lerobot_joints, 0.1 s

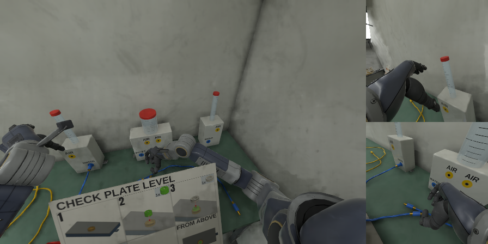R joints 35 48 -72 97 52 -62 39, 493 18 66, -17 48 -86, 94 33 0, 16, tips 17 25 106, 17 69 107, 7 43 74, -10 40 66, -21 39 60. L joints 55 61 -64 117 -3 -91 78, 562 329 279, 67 14 -73, -47 -67 -57, 96, tips 15 12 123, 21 -106 124, 4 -106 125, -13 -107 122, -28 -104 102. Torso joints 520. Base. Camera 117 -25 595, 76 -24 -61, -30 -95 0
{"right_j1.pos": 35.1, "right_j2.pos": 47.6, "right_j3.pos": -72.4, "right_j4.pos": 97.4, "right_j5.pos": 51.6, "right_j6.pos": -61.7, "right_j7.pos": 39.1, "right_grip.pos": 17, "right_thumb_x.pos": 17.2, "right_thumb_y.pos": 24.8, "right_thumb_z.pos": 106.1, "right_index_x.pos": 17.1, "right_index_y.pos": 69.2, "right_index_z.pos": 107.3, "right_middle_x.pos": 6.5, "right_middle_y.pos": 43.1, "right_middle_z.pos": 73.8, "right_ring_x.pos": -9.8, "right_ring_y.pos": 40.0, "right_ring_z.pos": 65.9, "right_little_x.pos": -21.1, "right_little_y.pos": 39.3, "right_little_z.pos": 59.5, "left_j1.pos": 55.1, "left_j2.pos": 60.7, "left_j3.pos": -63.9, "left_j4.pos": 117.0, "left_j5.pos": -2.6, "left_j6.pos": -90.6, "left_j7.pos": 78.0, "left_grip.pos": 100, "left_thumb_x.pos": 15.0, "left_thumb_y.pos": 12.0, "left_thumb_z.pos": 123.1, "left_index_x.pos": 21.1, "left_index_y.pos": -105.7, "left_index_z.pos": 124.2, "left_middle_x.pos": 4.0, "left_middle_y.pos": -106.2, "left_middle_z.pos": 125.3, "left_ring_x.pos": -12.6, "left_ring_y.pos": -106.9, "left_ring_z.pos": 121.5, "left_little_x.pos": -28.2, "left_little_y.pos": -104.4, "left_little_z.pos": 102.2, "t1.pos": 519.7, "forward.pos": 0.0, "left.pos": 0.0, "turn_left.pos": 0.0}

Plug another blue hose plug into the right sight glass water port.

{"right_j1.pos": 30.1, "right_j2.pos": 48.0, "right_j3.pos": -74.1, "right_j4.pos": 95.2, "right_j5.pos": 50.4, "right_j6.pos": -60.0, "right_j7.pos": 37.4, "right_grip.pos": 17, "right_thumb_x.pos": 16.7, "right_thumb_y.pos": 24.5, "right_thumb_z.pos": 106.0, "right_index_x.pos": 16.9, "right_index_y.pos": 68.9, "right_index_z.pos": 107.2, "right_middle_x.pos": 6.5, "right_middle_y.pos": 43.2, "right_middle_z.pos": 73.4, "right_ring_x.pos": -9.9, "right_ring_y.pos": 39.9, "right_ring_z.pos": 65.8, "right_little_x.pos": -21.2, "right_little_y.pos": 39.4, "right_little_z.pos": 59.0, "left_j1.pos": 55.0, "left_j2.pos": 60.8, "left_j3.pos": -63.7, "left_j4.pos": 117.1, "left_j5.pos": -2.4, "left_j6.pos": -90.8, "left_j7.pos": 77.9, "left_grip.pos": 100, "left_thumb_x.pos": 15.0, "left_thumb_y.pos": 11.9, "left_thumb_z.pos": 123.1, "left_index_x.pos": 21.1, "left_index_y.pos": -105.6, "left_index_z.pos": 124.2, "left_middle_x.pos": 4.0, "left_middle_y.pos": -106.2, "left_middle_z.pos": 125.3, "left_ring_x.pos": -12.6, "left_ring_y.pos": -106.9, "left_ring_z.pos": 121.5, "left_little_x.pos": -28.2, "left_little_y.pos": -104.4, "left_little_z.pos": 102.2, "t1.pos": 518.5, "forward.pos": 0.0, "left.pos": 0.0, "turn_left.pos": 0.0}
